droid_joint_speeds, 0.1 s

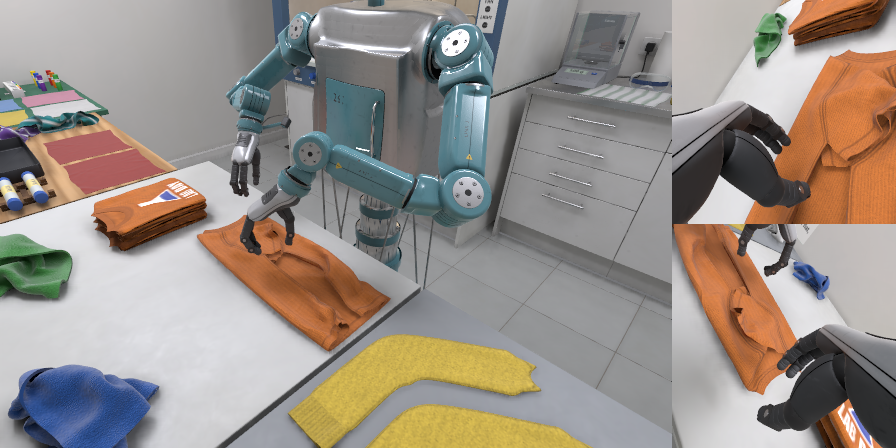R joints 29 50 -50 139 27 -76 40, 362 -147 901, 0 0 -100, 88 48 0, 50, tips 15 14 124, 21 79 125, 4 79 125. L joints 42 30 -48 112 34 -80 26, 467 99 896, -6 2 -100, -87 50 7, 50, tips 15 -14 124, 21 -79 125, 4 -79 126. Torso joints 330. Base. Camera 826 668 1364, -58 -61 -54, -72 69 0

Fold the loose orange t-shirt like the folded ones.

[0.11, 0.11, -0.02, -0.14, 0.45, 0.39, -0.49, 0.48, 0.000, 0.000, 0.000, 0.000, 0.000, 0.000, 0.000, 0.000, 0.000, 0.17, -0.16, -0.11, -0.29, 0.23, 0.22, -0.49, 0.48, 0.000, 0.000, 0.000, 0.000, 0.000, 0.000, 0.000, 0.000, 0.000, 0.000, 0.000, 0.000, 0.00]
